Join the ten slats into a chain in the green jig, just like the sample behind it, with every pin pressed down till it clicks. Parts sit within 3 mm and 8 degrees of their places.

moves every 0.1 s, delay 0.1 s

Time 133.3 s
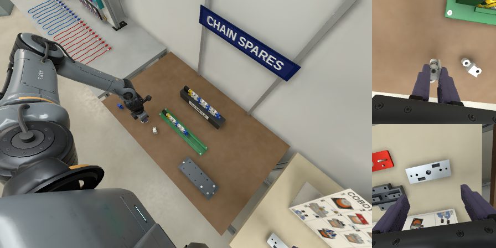C569 R617688180500600500431500573094e602550151 L437717343500600500567500426018e396584335 E547569

L558483478500462500500e529508512
L558490478500462500500
L558495478499462500500
L557499477499462500500
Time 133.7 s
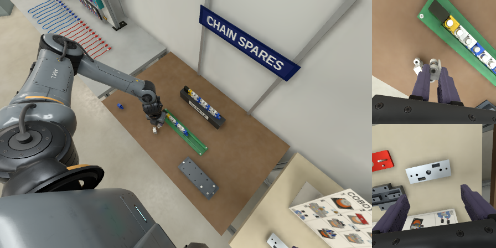C569 R617688180500600500431500573094e602550151 L465709332500600500598500480018e408588339 E547569

L557500478500462501500
L558500478500462501500
L558500478500463500500e551519498
L552501480500466500500
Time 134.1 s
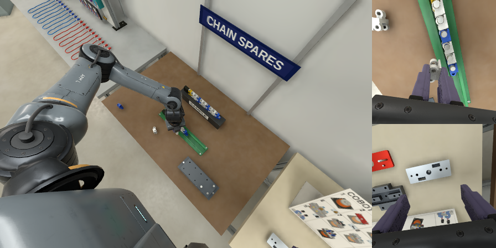C569 R617688180500600500431500573094e602550151 L491709322500600500593500536018e429597341 E547569

L545502483500471500500
L530510488500479500500
L517517493500488500500
L507518497500495499500
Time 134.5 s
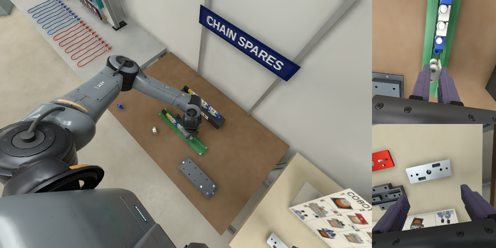C569 R618688180500600500431500573094e602550151 L507711316499600500575501567018e446605338 E547569

L502515499
L500508501
L500502500500500500500
hold
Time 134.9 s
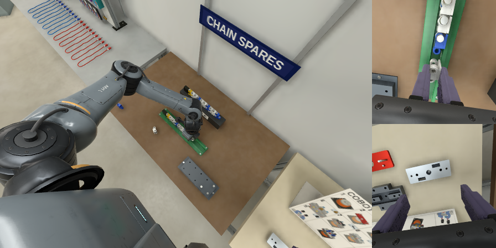C569 R617688180500600500431500573094e602550151 L509717315500600500572500570018e448608336 E547569

L500500500
L500501500
L500506501
L500511501500499500500
L499512502
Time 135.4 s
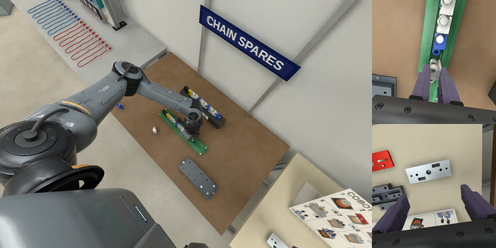C569 R617688180500600500431500573094e602550151 L509719316500600500571500570018e449609335 E547569

L497510504
L494506507
L491502508
L491500509
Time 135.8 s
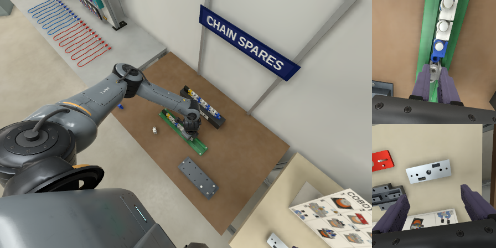C569 R617688180500600500431500573094e602550151 L507722318500600500571500571018e448611335 E547569

L493500507
L496500504
L498500502500500500512
hold
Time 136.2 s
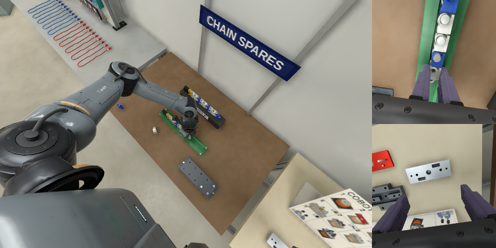C569 R617688180500600500431500573094e602550151 L504722320500600500571500571018e445610335 E547569

hold
hold
hold
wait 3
L500494500
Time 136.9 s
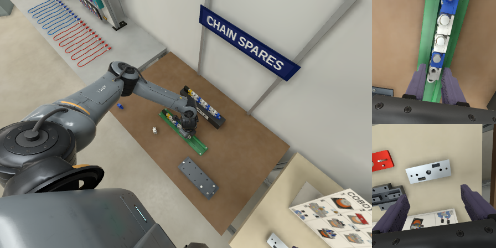C569 R617688180500600500431500573094e602550151 L504722320500600500571500571030e445610336 E547569

L500487499
L502485494e501492504
L503487486
L508492470
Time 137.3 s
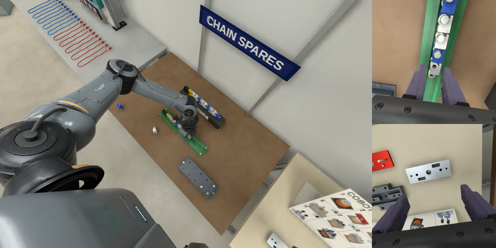C569 R617688180500600500431500573094e602550151 L504718319500600500571500571030e445607337 E547569

L511498453
L514500440
L515500435
L516500433e537519477
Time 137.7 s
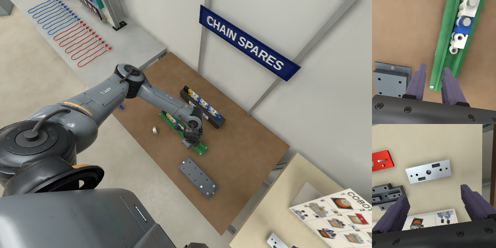C569 R617688180500600500431500573094e602550151 L509716301500600500571500571030e451612333 E547569

L516500432
L516501433
L515501434
L514501439
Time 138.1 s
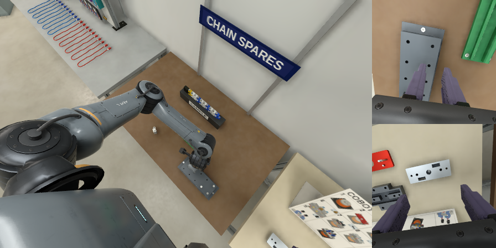C569 R617688180500600500431500573094e602550151 L516716271500600500571500571030e467621321 E547569

L513502448
L508503464
L505502480
L502501493
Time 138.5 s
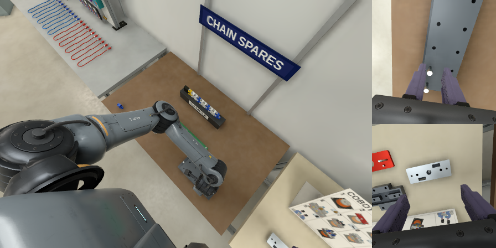C569 R617688180500600500431500573094e602550151 L521717248500600500571500571030e479627306 E547569

hold
hold
L499505500500501500500e503498500
L500510500e502500498
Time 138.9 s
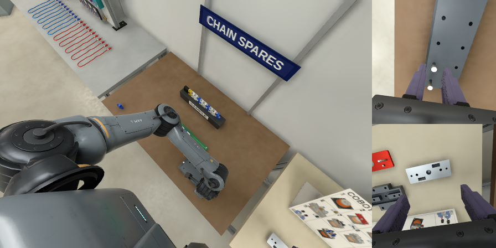C569 R617688180500600500431500573094e602550151 L522717247500600500571500571030e480628304 E547569

L501510500
L500508500
hold
hold
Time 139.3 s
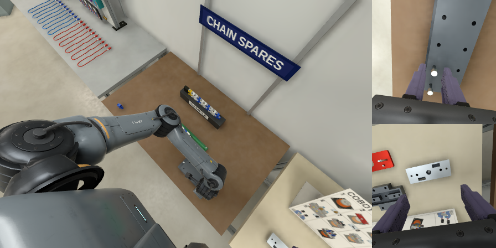C569 R617688180500600500431500573094e602550151 L522721247500600500571500570030e480628304 E547569

hold
L500500500500500500470
hold
hold
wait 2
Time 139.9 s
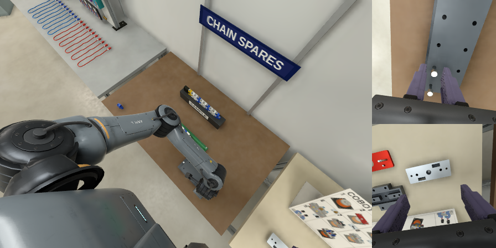C569 R617688180500600500431500573094e602550151 L522721247500600500571500570021e480628304 E547569

hold
hold
hold
L500492500
L500482501
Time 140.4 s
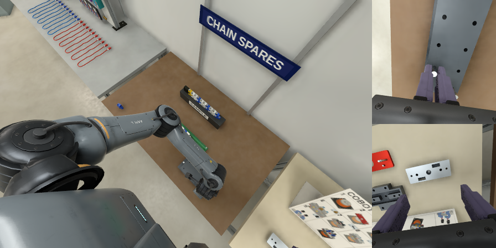C569 R617688180500600500431500573094e602550151 L522721247500600500571500570010e480628304 E547569

L500473502e512484509
L499469504e519474513
L496475515500500501500e514470520
L492486528e503471527
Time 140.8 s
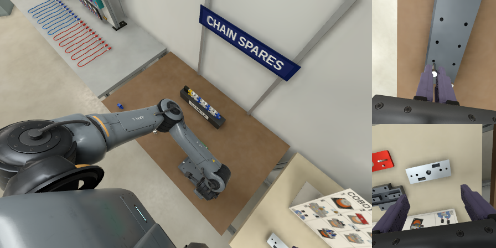C569 R617688180500600500431500573094e602550151 L522711247501600500571499570010e485622308 E547569

L488495543e486476534
L486498553e471481538
L485500560e462483538
L484500562e460483534
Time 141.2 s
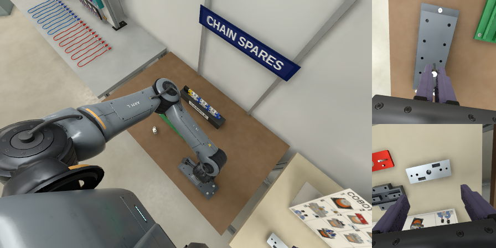C569 R617688180500600500431500573094e602550151 L517707265500600500571500570010e479611322 E547569

L484500562e455486530
L484500561
L484501562
L485501561
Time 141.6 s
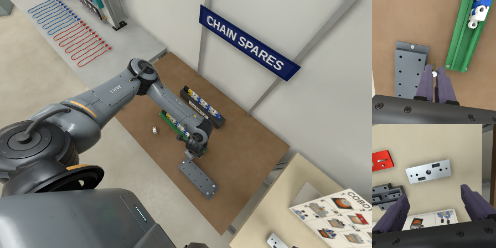C569 R617688180500600500431500573094e602550151 L510707292499600500571501570010e460604335 E547569

L486502556
L488502548
L491502533
L495502519
